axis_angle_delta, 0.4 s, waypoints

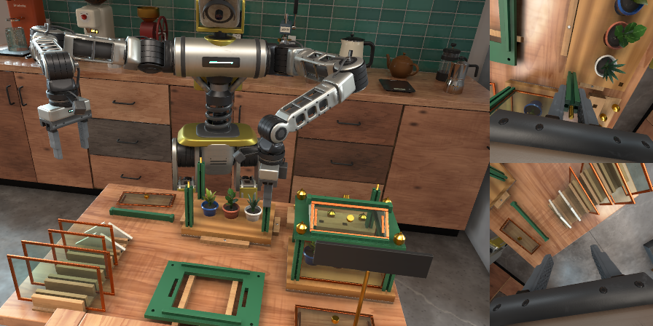R 419 -390 283, 0 0 -100, 78 -62 0, 66. L 460 112 145, 0 0 -100, -97 24 0, 19. Base. Camera 1379 -76 735, -88 12 -46, 11 99 5

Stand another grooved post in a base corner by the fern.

right position: 0.0 0.0 0.0
left position: 0.0 0.0 -1.4; rotation: -0.90 -0.17 -0.40 0.1; gripper: 0.0
base: 0.0 0.0 0.0
